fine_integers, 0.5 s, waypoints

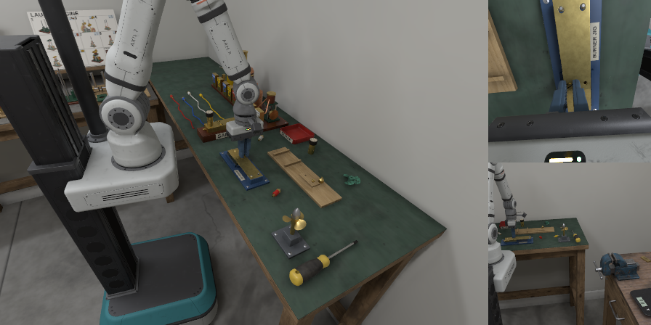R 398 -50 925, 0 0 -100, -98 -19 0, 9. Camera 199 -725 1426, 23 76 -61, 96 -27 3
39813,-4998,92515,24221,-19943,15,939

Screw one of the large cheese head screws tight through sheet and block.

39822,-4904,92390,8770,-30179,-17,0
